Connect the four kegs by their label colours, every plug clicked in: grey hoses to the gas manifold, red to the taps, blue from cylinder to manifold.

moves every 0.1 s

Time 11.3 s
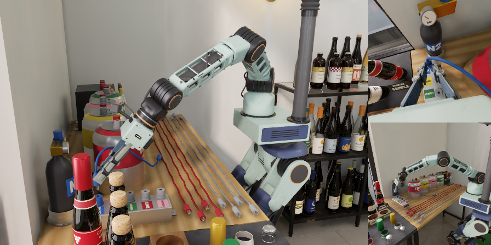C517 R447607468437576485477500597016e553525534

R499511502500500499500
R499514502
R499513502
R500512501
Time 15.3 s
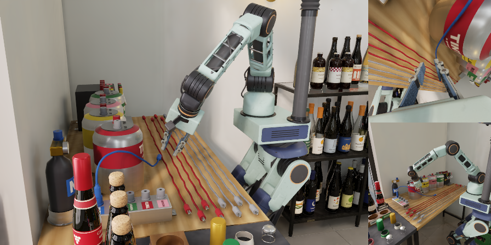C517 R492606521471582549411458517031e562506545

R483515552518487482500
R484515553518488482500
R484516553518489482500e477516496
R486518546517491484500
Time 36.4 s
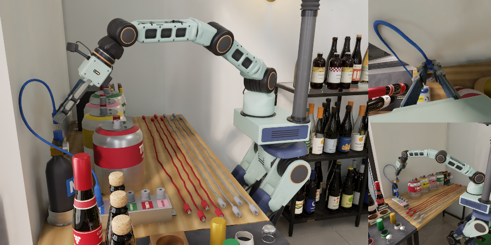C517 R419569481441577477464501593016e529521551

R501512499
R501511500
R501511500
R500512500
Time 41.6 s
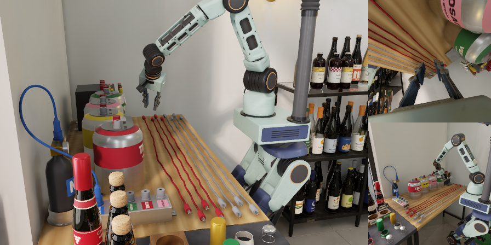C517 R467596621490581557405475518030e546488581

R486516563509490496500
R486517565509490496500
R487516565508491495500
R487516563507491495500e470518505
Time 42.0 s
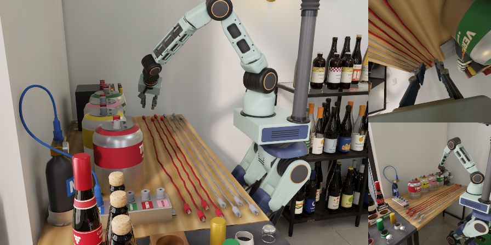C517 R461604653488574566401483500030e533494584

R486516563507490495500
R485515563507490495500
R486516564507491495500
R486517563507491495500
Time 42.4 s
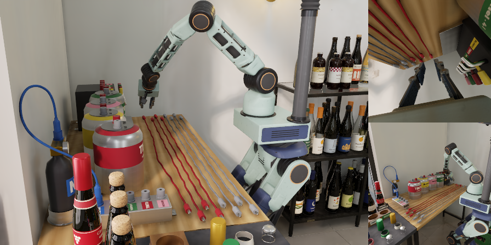C517 R455611681485568572401494485030e519504589

R487519555506492496500
R489521547505493497500
R492524532503495498500
R494526519
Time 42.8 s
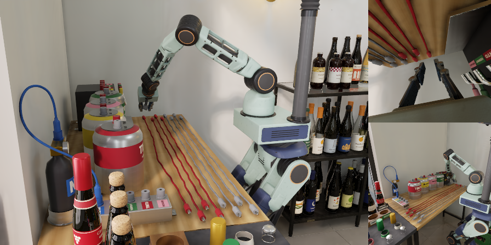C517 R452620699483565574403500477030e506516597

R495520508501499500500
R498514503
R499506500
hold
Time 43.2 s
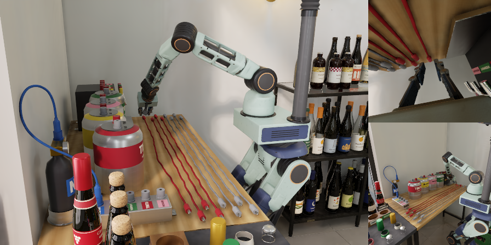C517 R451626701482564575403501476030e502523596

hold
hold
R498503508
R496507516500500501497
R495510521
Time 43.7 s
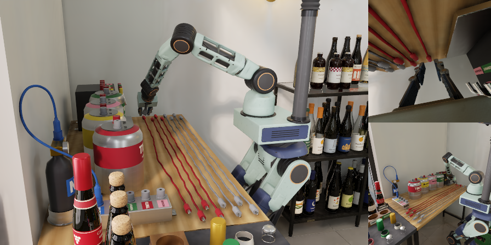C517 R450628705482564575403500477030e501525599

R495510521500500500500
R497512516
R498514509
R499512503
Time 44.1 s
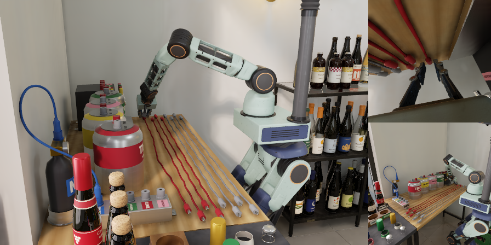C517 R448633712482564575403500477027e498531605

R500509500
R499504499
hold
hold
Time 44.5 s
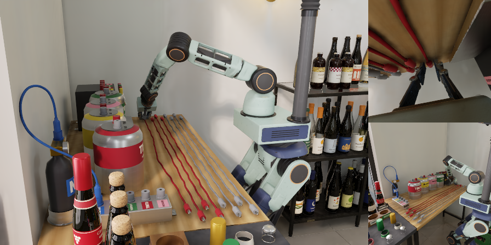C517 R448635712482564575403500477027e497533604

R499501499499500500490
R499501499499500500490
R499501499500500500490
hold
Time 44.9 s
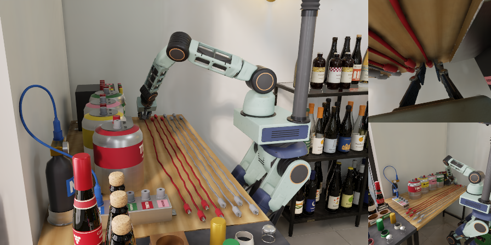C517 R448635712483564575403500477027e497533604

hold
hold
R500501500499500500475
hold
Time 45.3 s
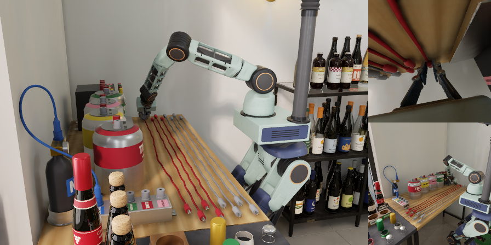C517 R448635712482564575403500477017e497533604

hold
hold
hold
hold
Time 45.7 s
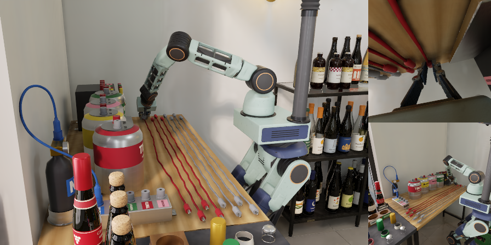C517 R448635712482564575403500477016e497532605

R501496500500500500500
R500488500
R499476497499502502500
R499467492497504503500
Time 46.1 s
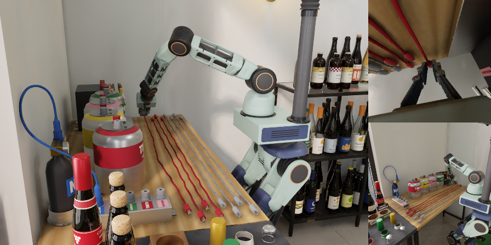C517 R448628711482565574402498479016e499527605

R499461484493508506500
R498458476489512509500
R497457469486515512500
R497456465485517514500
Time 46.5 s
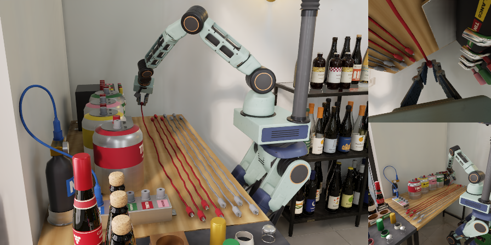C517 R447612701485573567401483495016e512507612

R497455463484518515500
R497456464483518515500e533471503
R498457465483518514500e532475501
R499457465484518514500
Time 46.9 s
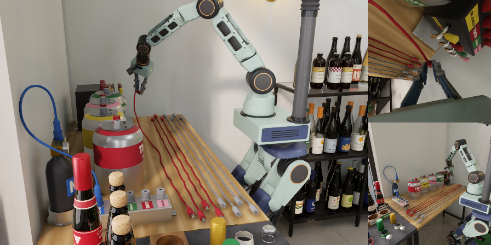C517 R446590683483585550412463531016e527493613

R500456466484518515500
R500457465483518515500
R499458467483518515500
R497461471483518515500
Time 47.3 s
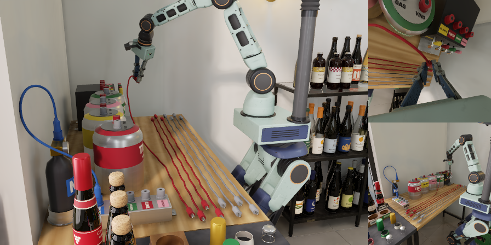C517 R446571668474590535435457563016e541485613

R490468479483518514500
R481477489484518514500
R471489500484518514500
R463495508484517515500
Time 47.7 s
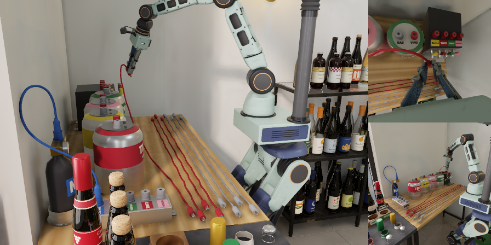C517 R437563665463590521464465587016e543484615

R460499513484517516500
R459501514484518516500
R459502513485518516500
R460503513485518516500
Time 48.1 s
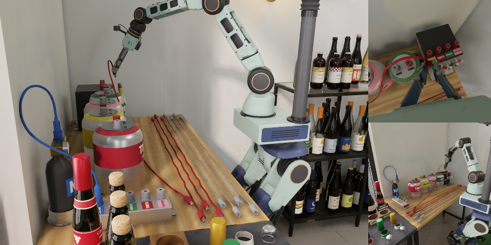C517 R419563670447584512496483598016e534490621

R464504512486516514500
R470506510489513512500
R477508507492509509500
R485509504495505505500
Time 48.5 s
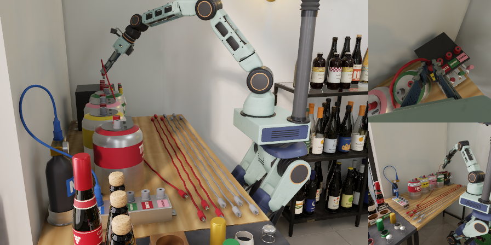C517 R408566674438578510513498599016e527495626

R492508502498502502500
R497506501500501501500
hold
hold
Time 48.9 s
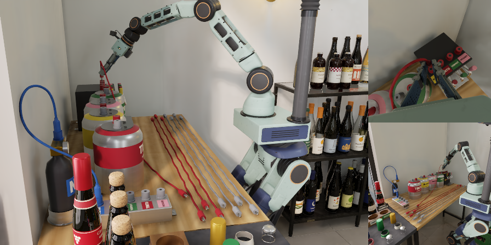C517 R405568674436576510515500599016e526496627

hold
hold
R501506498
R502511497499500500500
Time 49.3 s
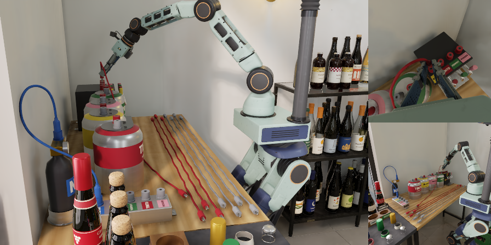C517 R406570674436576510515500599016e526496627

R501513497
R501512498499500500500
R501512499
R500511500
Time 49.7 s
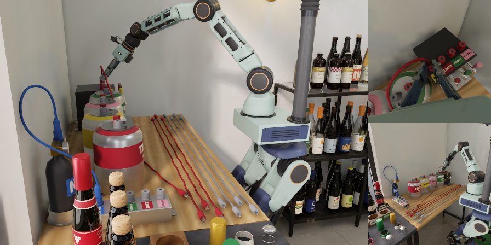C517 R406574673436576509515501599016e525497627

R500515500500500498500
R500523500499500495500
R501530500499500493500
R502533500499500492500
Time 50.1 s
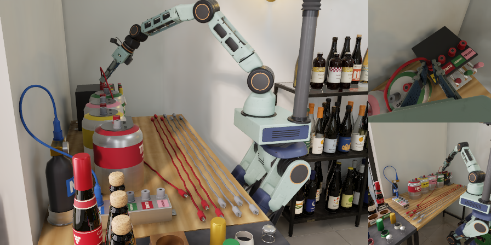C517 R406576673437577510516500599016e524498628

R502534500
hold
hold
R501516500499500497500
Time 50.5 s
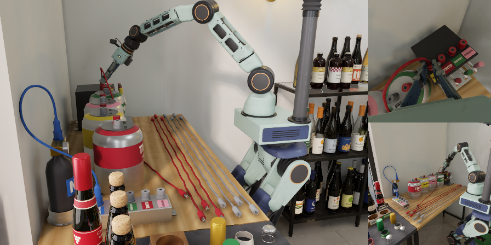C517 R406578673437577510516500599016e523499628

R501504500499500500514
R501501500499500501500
R500500501500500500500
hold
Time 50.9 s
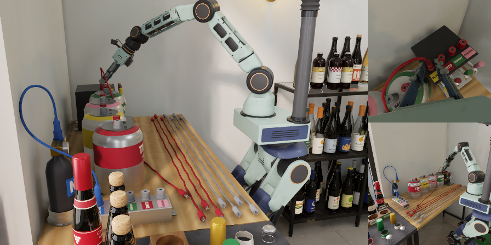C517 R406578673436576510516500599030e525498628

hold
hold
hold
R504497499
R510495498
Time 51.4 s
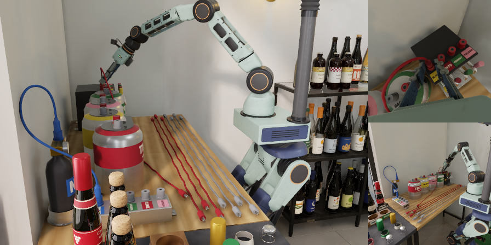C517 R406577673436577510516500599030e525497628

R518491496499500500500
R527489494498500499500
R538490491496501496500
R546493487493502494500
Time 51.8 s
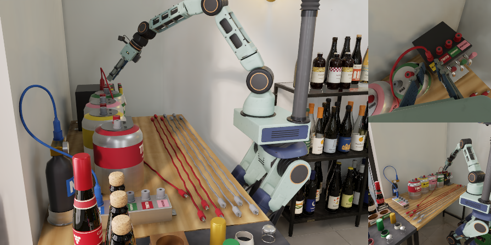C517 R416574671437577508516502599030e534490626

R553497482489503491500
R557501479486504489500
R559503476485504488500
R557504475485504488500
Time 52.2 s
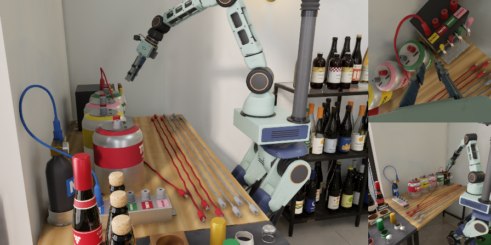C517 R443573662449586496523519595030e549482622

R549507468486505488500
R540510459486506487500
R529514450486506487500
R522518444486506487500
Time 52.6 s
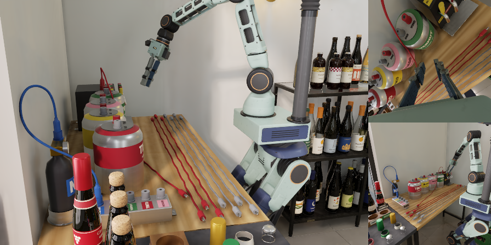C517 R461577645464591481536533588030e557479618

R517519440486507488500
R515519438487507488500
R515519439488507488500
R515519439489507487500
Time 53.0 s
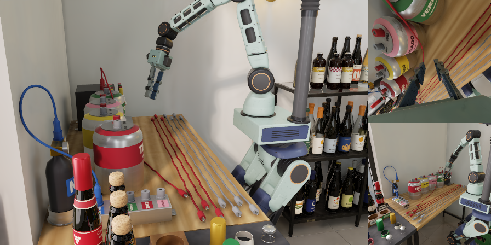C517 R468585618477592467552540576030e556479615

R516519440489507487500
R516519438489507487500
R515519439490507487500
R515519439491507486500
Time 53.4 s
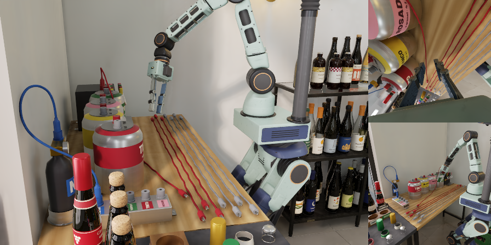C517 R475593591491589455567539563030e552480612

R515520440492506486500
R515519440492506486500
R515519439491506485500
R515519440492506485500e473514483
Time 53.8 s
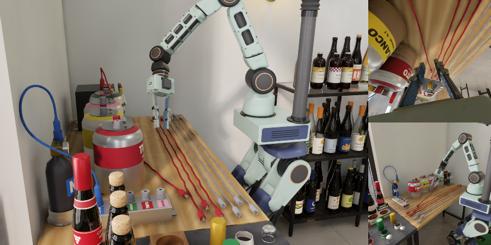C517 R482602564506583445581528552030e542484607

R514520441492505485500
R515519440492504485500
R515519440492504485500
R514520442492504485500
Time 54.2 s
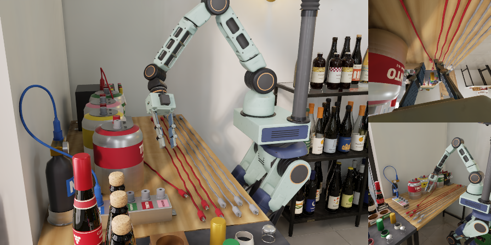C517 R489611538521573436589513544030e529493598

R513523447492503486500
R510525457494503490500
R507526470496502494500
R505526482497501497500
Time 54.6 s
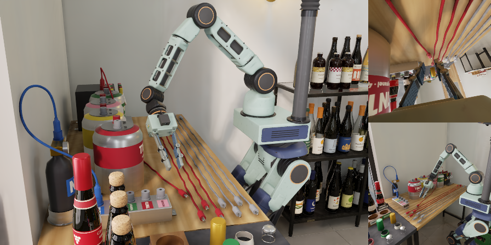C517 R495621518531563429592500540030e517505591

R501521491
R500513497
R500506500
hold
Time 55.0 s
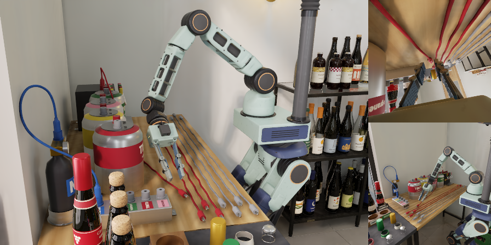C517 R495628516531562428592500540030e513510590

hold
hold
R503501491
R507502482500500500497
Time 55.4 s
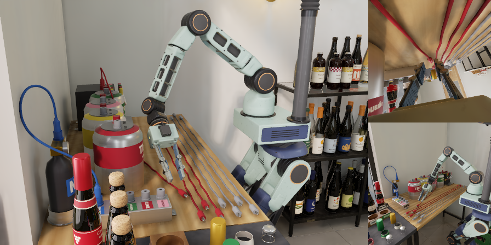C517 R496628513531562428592500540030e513510589

R509504477
R509505476
R507508482
R504509490
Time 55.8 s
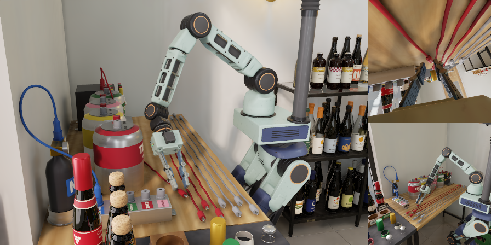C517 R500631504531562428592500540027e513512585

R499506494
R495502496
R494502498
R495503499
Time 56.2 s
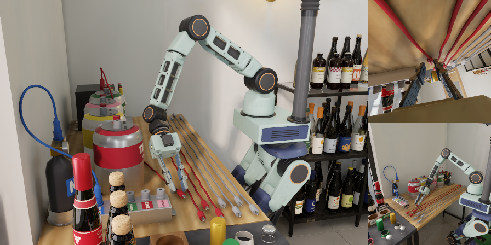C517 R498633503531562428592500540027e511515584

R497506499
R499509500
R500507500
hold
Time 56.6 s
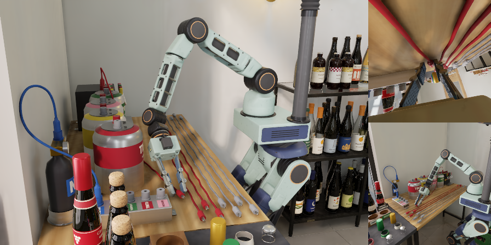C517 R498635503531562428592500540027e510517583

R500502500500500500473
hold
hold
hold
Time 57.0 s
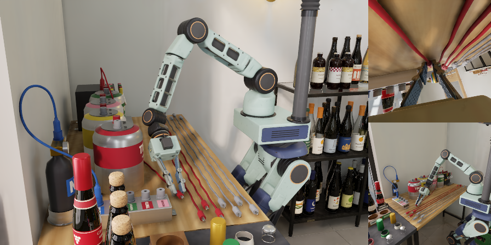C517 R498635503532561428592500540017e510517583

hold
hold
hold
hold
R499497500
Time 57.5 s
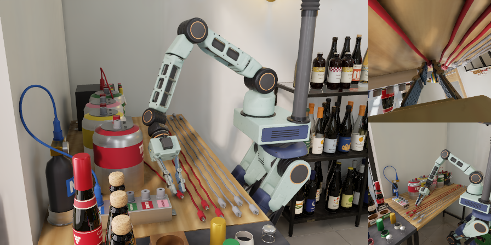C517 R498635503532561428592500540016e510517583

R498489500501500501500
R498477504501499504500
R497467510503497509500
R492460521505494517500
